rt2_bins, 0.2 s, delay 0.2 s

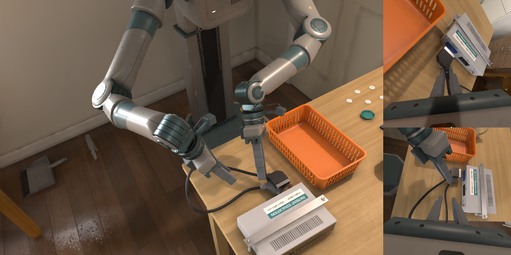R 671 -383 118, 17 45 -88, 98 -12 13, 30. L 686 -272 46, 54 -24 -80, 56 -61 56, 14. Camera 1153 -653 914, -65 25 -72, 49 86 -14

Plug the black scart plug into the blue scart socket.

0 131 139 105 119 137 123 195 128 128 128 128 128 128 255
